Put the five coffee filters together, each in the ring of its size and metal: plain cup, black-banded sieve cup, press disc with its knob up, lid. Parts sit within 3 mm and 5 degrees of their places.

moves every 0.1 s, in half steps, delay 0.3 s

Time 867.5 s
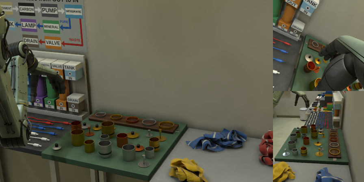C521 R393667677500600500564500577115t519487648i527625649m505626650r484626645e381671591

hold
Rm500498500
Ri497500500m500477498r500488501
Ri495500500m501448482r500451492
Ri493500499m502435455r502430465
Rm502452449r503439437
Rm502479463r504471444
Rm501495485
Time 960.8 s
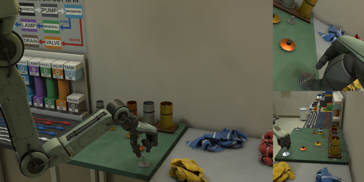C521 R499712621503600503576496565013t520534648i520579650m508552589r487548579e403682561

Rt499503500i500495500
Rt499503500i500495500
Rt500503500i500495500
Rt500503500i500495500
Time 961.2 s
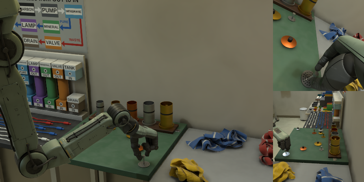C521 R499715622503600503576496565007t520537648i521573650m508552589r487548579e403682561

Rt500504500i500495500
Rt500499500i500499500
Rt501504499i501495498m500500499r500500499
Rt501509497i502490496m500500496r500500497
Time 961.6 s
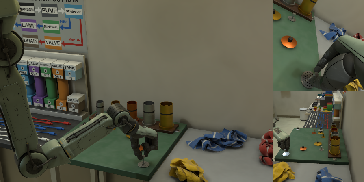C521 R499715622503600503576496565001t519540648i522568651m508552589r487548579e403682561

R501490502t501513496i502488495r500500496
R502476508i502489496m500500496
R502464532m500500496r500500497
R504460560m500500496r500500497
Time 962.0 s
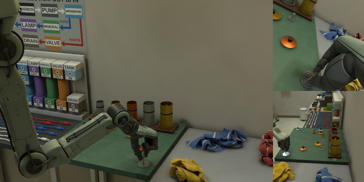C521 R499715622503600503576496565000t520540648i522566650m508552587r487548577e403682561

R508458582m500500496r500500497
R510458595m500500496r500501497
R509458598m500500496r500501497
R509458598
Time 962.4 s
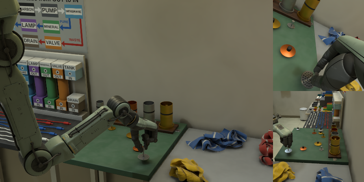C521 R500707631503600503576496565000t519541648i522566650m508552582r487548573e410680566

R508460600t502512497m500501497r500501497
R508458600
R510458599
R509460598m500501499r500502499
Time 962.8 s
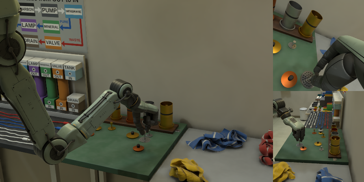C521 R502697653503600502576496565000t519541648i522566650m508552578r487549570e421676580

R509460598
R509458598
R509458598
R507460599
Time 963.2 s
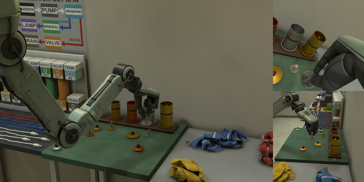C521 R504689675503600502576497565000t519541648i522567650m508554576r487551568e430667596

R508466596
R508476587
R506498568
R505518548
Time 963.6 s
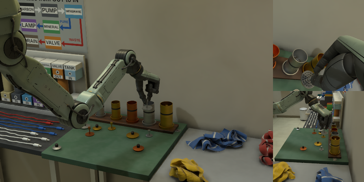C521 R506680697503600502576497565000t520541648i522567650m508554576r487552568e436655612

R503524525
R502520508
R500514500
hold
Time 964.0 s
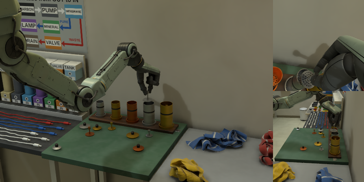C521 R507680711503600502576497565000t519541648i522567650m508554576r487552568e438648619

hold
R502500499
hold
R504500500
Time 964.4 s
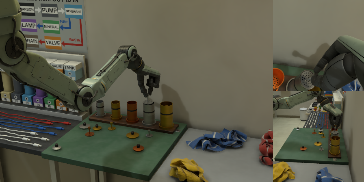C521 R507683712503600503576496565000t519541648i522567650m508554576r487552568e438648619

R506500504
R505502502
R502504499
R500506500
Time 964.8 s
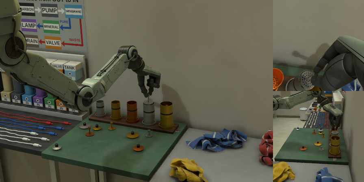C521 R508683712503600503576496565000t519541648i522567650m508554576r487552568e438648619

R500506500
hold
Rt503512496
hold
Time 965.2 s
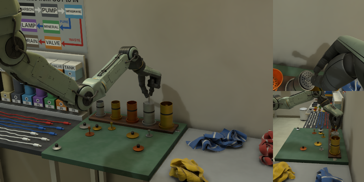C521 R508684712503600503576496565000t519541648i522567650m508554576r487552568e438648619

hold
R497512499499500498500
R496524500498500496500
R496530500500500496500
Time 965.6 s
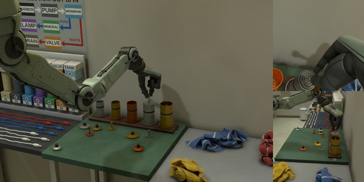C521 R508684712503600503576496565000t520541648i522567650m508554576r487552568e438648619

R496528502500500496500
R497524499
R500514500
hold
